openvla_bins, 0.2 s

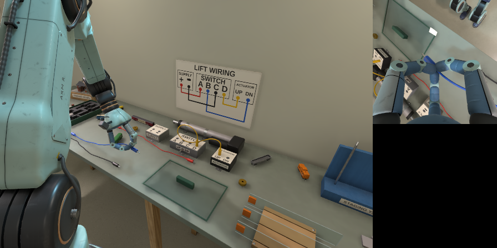R -200 87 706, 41 90 16, -73 23 64, 1, tips 0 -6 129, 9 4 133, -9 4 132. Base. Camera 1391, 2 -87 -49

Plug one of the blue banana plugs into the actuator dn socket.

147 111 104 135 125 170 0 128 130 127 126 127 127 129 127 127 128 128 128
